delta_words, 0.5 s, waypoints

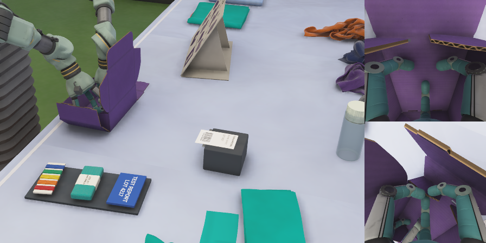R -249 800 1377, 49 86 -15, -82 51 26, 9, tips 0 -9 127, 12 7 133, -12 7 133. L -233 853 1541, 3 100 -1, 98 -2 22, 47, tips 0 31 132, 27 -15 132, -27 -15 133. Base. Camera 1656, 1 51 86, 100 -3 0

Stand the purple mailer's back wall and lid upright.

R left 2 down 11 tipleft 1 open 3t500494509i501499499m500500500 L left 1 down 7 away 1 tipright 1 close 13t500491500i491504502m509505501 B500500500
